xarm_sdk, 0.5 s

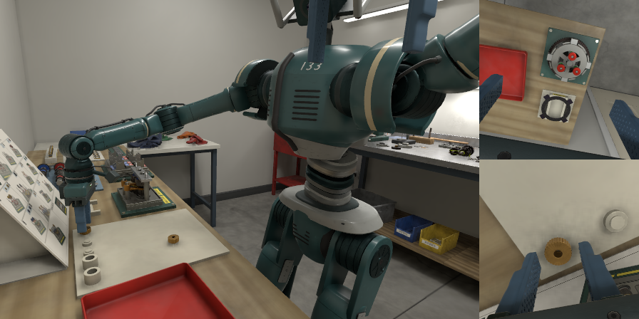R 556 -286 30, 0 0 -100, 26 97 0, 40. L 289 300 433, 0 0 -100, 0 100 0, 110. Base. Camera 564 515 379, -50 -83 -23, -86 51 3
right.set_servo_cartesian([555.9, -286.3, 30.3, -179.8, 0.0, 165.1])
right.set_gripper_position(313)
left.set_servo_cartesian([288.7, 300.2, 433.1, -180.0, 0.0, -180.0])
left.set_gripper_position(850)
base.move(0.0, 0.0, 0.0)

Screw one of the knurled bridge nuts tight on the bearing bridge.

right.set_servo_cartesian([556.1, -286.3, 16.8, -179.7, 0.0, 165.4])
right.set_gripper_position(4)
left.set_servo_cartesian([288.8, 300.2, 433.1, -180.0, 0.0, -180.0])
base.move(0.0, 0.1, 0.0)
